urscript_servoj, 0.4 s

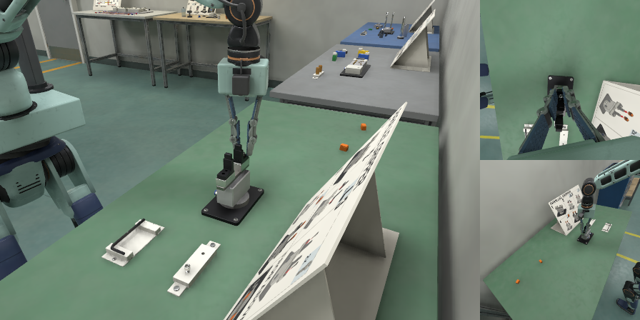R joints -17 47 13 69 -11 65 -88, 591 251 122, 0 -1 -100, 87 49 0, 15. Torso joints 386. Base. Camera 995 -299 455, -53 70 -48, 80 60 0
servoj([-0.2992, 0.8218, 0.2215, 1.2109, -0.1886, 1.1302, -1.5443])
rq_move(227)
set_torso([0.386])
set_base([0.000, 0.000, 0.0000])

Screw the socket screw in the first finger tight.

servoj([-0.2790, 0.8204, 0.2491, 1.2174, -0.2030, 1.1274, -1.6368])
rq_move(242)
